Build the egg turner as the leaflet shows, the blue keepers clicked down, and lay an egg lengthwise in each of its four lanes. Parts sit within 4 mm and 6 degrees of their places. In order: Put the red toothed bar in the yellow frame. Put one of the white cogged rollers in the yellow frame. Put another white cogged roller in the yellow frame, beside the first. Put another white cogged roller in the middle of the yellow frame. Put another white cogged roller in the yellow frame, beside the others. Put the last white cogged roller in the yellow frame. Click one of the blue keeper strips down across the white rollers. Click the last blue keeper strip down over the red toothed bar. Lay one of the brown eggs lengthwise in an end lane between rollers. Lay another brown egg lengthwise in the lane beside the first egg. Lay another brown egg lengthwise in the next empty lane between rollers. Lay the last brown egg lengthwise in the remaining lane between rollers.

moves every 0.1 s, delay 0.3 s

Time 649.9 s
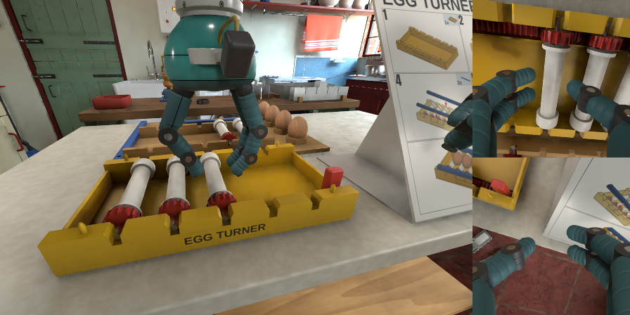C525 R554515293492592539582484555032t500475645i512524647m488524646e623459232 L494529305500600501406500467031t500525645i512476647m488476647e422456319 E522525

L500494526500456500500
L500498526500456500500e499496499
L499500526500456500500
L499499526501456500500
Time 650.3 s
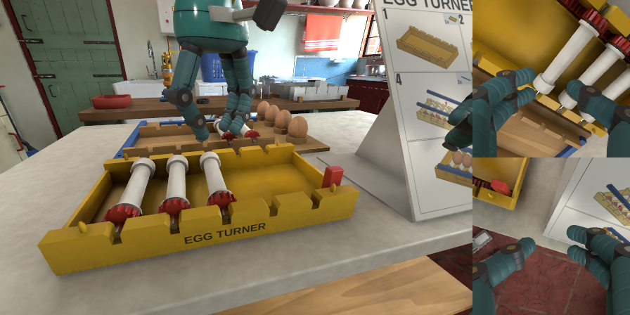C525 R554515293492592539582483555032t500475645i512524647m488524646e623459232 L493521315499600501438500421031t500525645i512476647m488476647e420451317 E522525

L499501525500456500500
L499500526501456500500
L499500526501456500500
L499500526500456500500e505497501
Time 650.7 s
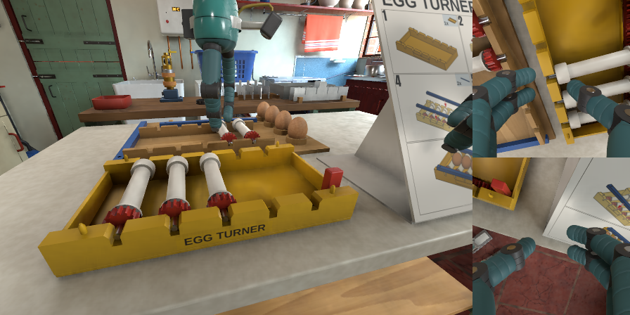C525 R554516293492592539582484555032t500475645i512524647m488524646e623459232 L493521326499600500500500400031t500525645i512476647m488476647e420451317 E522525

L499500526500456500500
L500500526501456500500
L500500526501456500500
L499503528500456500500
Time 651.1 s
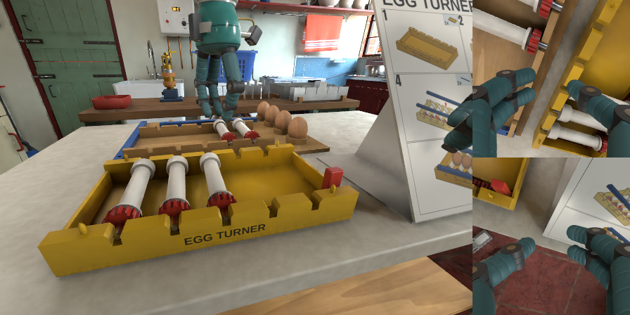C525 R554515293492592539582483555032t500475645i512524647m488524646e623459232 L492521337499600499561500421031t500525645i512476647m488476647e422451318 E522525

L499507532500457500500
L499510532501462501500
L499510530501470501500e516505504
L499509523501480500500e512504503
